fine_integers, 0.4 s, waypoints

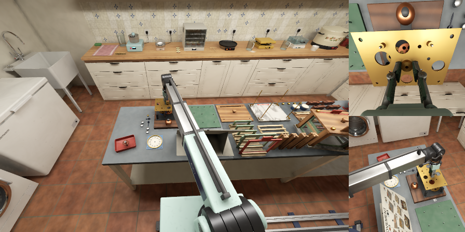R 865 187 161, 0 0 -100, 0 100 0, 28. Base. Head -2 48. Camera 35 167 900, 67 -3 -74, -4 -100 0
86518,18748,16132,-60,31379,-6,2752,0,0,0,-431,8313

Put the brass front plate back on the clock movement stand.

86481,18755,15260,-80,31442,-8,0,0,-69,-1,-428,8313
